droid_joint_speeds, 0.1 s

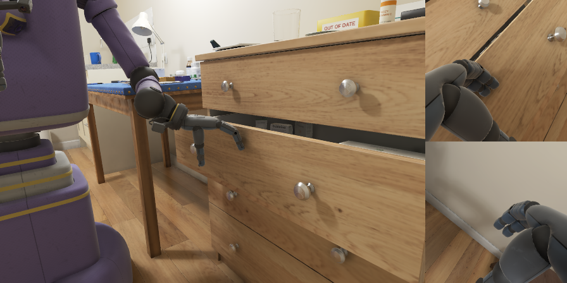R joints 96 10 -98 97 -135 83 -87, 551 20 285, 0 0 -100, 100 0 0, 83, tips 17 -11 104, 26 92 107, 7 92 107. L joints 20 26 -24 89 -33 -80 88, 536 416 94, 19 33 -93, -47 -80 -38, 83, tips 17 11 104, 26 -90 107, 7 -90 107. Torso joints 212. Camera 1064 61 279, -82 52 -24, 55 84 -6

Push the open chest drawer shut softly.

[0.00, 0.00, 0.00, 0.00, 0.00, 0.00, 0.00, 0.00, 0.000, 0.000, 0.000, 0.000, 0.000, 0.000, 0.000, 0.000, 0.000, -0.06, 0.24, 0.22, -0.13, 0.21, 0.33, -0.04, 0.00, 0.000, 0.000, 0.000, 0.000, 0.000, 0.000, 0.000, -0.011, -0.001, 0.000]
